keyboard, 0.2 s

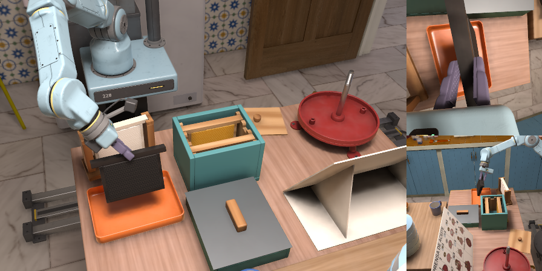R -159 681 685, 64 77 -7, 32 -35 -88, 20. Base. Camera 878, 1 67 74, 100 -2 0

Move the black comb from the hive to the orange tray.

> a3 f11 s4 x6
